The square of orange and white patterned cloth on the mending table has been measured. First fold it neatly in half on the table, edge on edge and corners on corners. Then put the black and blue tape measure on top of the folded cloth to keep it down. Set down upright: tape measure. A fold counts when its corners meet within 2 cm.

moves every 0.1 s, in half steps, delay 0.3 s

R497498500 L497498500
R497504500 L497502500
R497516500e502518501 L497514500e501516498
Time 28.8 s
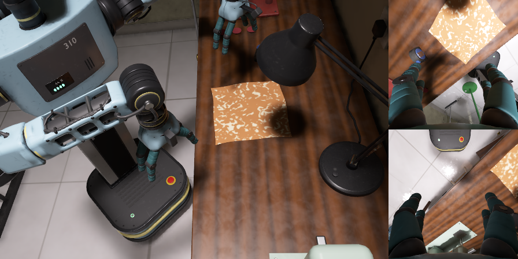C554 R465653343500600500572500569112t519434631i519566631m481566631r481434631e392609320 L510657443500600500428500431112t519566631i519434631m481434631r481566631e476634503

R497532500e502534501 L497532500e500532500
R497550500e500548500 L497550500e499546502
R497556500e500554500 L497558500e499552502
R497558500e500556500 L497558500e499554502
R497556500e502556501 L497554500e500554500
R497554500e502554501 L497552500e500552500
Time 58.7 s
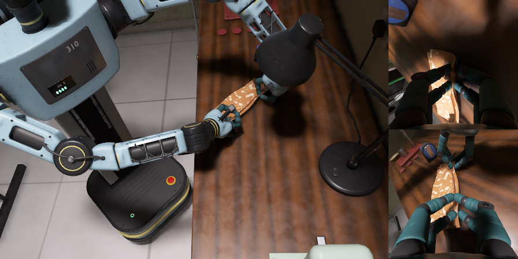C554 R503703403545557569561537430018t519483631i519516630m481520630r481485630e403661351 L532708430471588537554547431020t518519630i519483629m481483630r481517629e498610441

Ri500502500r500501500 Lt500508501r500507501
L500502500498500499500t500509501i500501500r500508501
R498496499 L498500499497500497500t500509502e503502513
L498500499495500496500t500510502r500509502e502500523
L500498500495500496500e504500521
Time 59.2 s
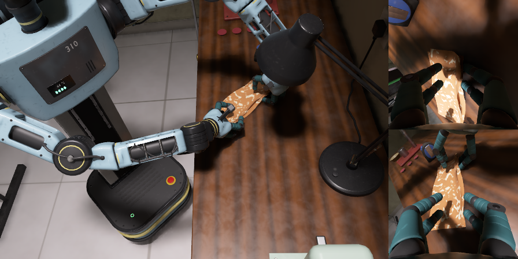C554 R503703403545557569561537430037t519473631i519527631m481528631r481472631e403661351 L532707430471588537554547430036t519524630i519472631m481473631r481524630e498610441

L498498499495500496500t500509501r500508501e503500515
R498496499 L498498499495500496500t500508501r500507501
L500498497495500496500
L498498499495500496500t500505501
R497496500 Lt500498499i500505499m500505499r500496499
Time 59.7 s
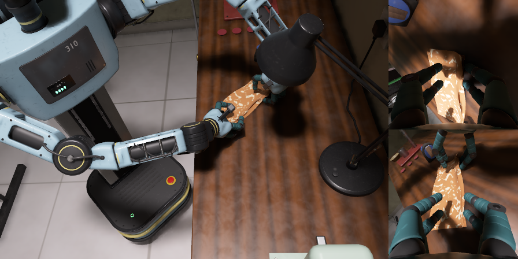C554 R503702402545557569561537430038t519473631i519527631m481528631r481472631e403660351 L533706430474590534556543429040t519529631i519473631m481473631r481529631e499608446

L497498500t500492498i500511497m500511497r500488497
Lt500487497i500518495m500517495r500480495
Lt500499500i500496500m500496500r500500501
Lt500503501i500491502m500492502r500506502
Lm500489503
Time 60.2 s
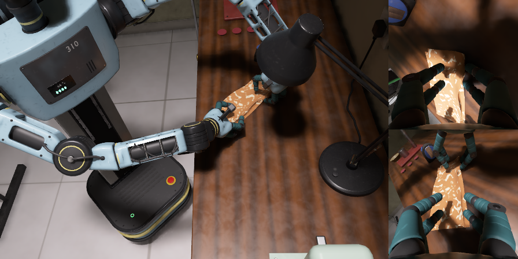C554 R503702402545557569561537430038t519473631i519527631m481528631r481472631e403660350 L533706429475591532556541428021t519522629i519484628m481484628r481518629e498607447

hold
Lr500502500
hold
Rt500499500i500501500r500499500 Lt500501500i500499500m500498500r500501500
R496496499t500487500i500513500m500513500r500487500 L500498497497500497500t500513500i500487500m500486500r500513500
R492494494t500475500i500525500m500524500r500476500 L505496491492502494500t500516500i500484500m500484500r500516500
R487486487t500465500i500535500m500535500r500466500 L510492488486504489500
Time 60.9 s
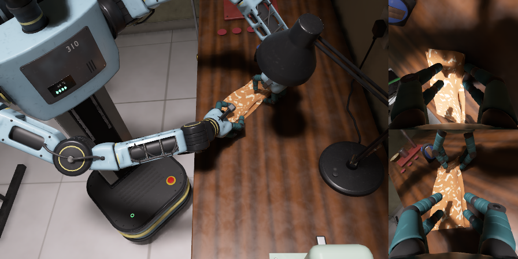C554 R503702402545557569561537430038t519473631i519527631m481528631r481472631e403660350 L533706429475591532556541428038t519527631i519473631m481473631r481527631e498607447

R482478478t500472500i500530500m500530500r500471500 L513486485478506482500t500509500r500511500
R479466472498500499500t500483499i500519499m500519499 L512474492471510479500
R475458467495500496500r500491499 L507456504465518477500t500501500r500502500e478448578
R471450463491500492500 L508438522463528475500e467446604
R468446461489500491500 L511422537461534476500t500499500e454456625
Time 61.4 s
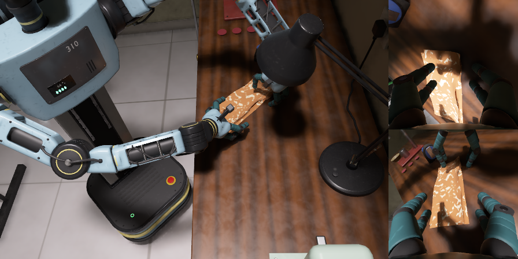C554 R501699400545557569561537430108t519437632i519561632m481561632r481439632e401661345 L535705427483595524557530424069t519543631i519458631m481458631r481542631e497603453

R463446460488498490500 L511424553470540480500
R456454462488498490500 L507438568482550488500
R449460464489498488500 L502452587495556493500
R444466464489500488500 L494462606501560498500
R439466463488500490500 L489466618506560499500
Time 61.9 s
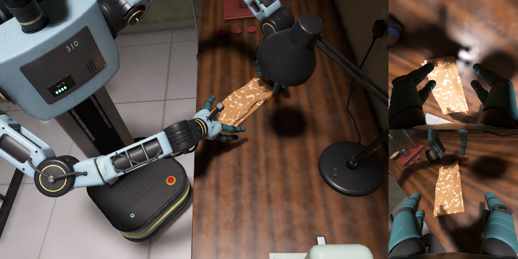C554 R495689391548560564562528427112t519434631i519566632m481565631r481434631e394659333 L538691433503600500540499408070t519543631i519457631m481458631r481543631e487594478

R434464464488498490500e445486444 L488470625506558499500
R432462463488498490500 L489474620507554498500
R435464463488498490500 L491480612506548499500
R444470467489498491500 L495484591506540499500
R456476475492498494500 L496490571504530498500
